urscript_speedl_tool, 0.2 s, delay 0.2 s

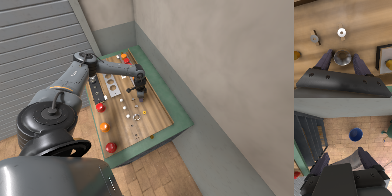R 358 564 -228, 0 100 0, 57 0 -82, 94. L -50 805 456, 0 100 0, -6 0 100, 66. Base. Head 55 61. Camera 830, 0 87 48, 100 0 0

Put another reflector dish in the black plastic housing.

speedl(in_tool([0.000, 0.000, 0.000, 0.00, 0.00, 0.00]), a=5) # right
rq_move(0) # right
speedl(in_tool([0.000, 0.000, 0.000, 0.00, 0.00, 0.00]), a=5) # left
rq_move(133) # left
set_base([0.000, 0.000, 0.00])
set_head([0.00, 0.00])
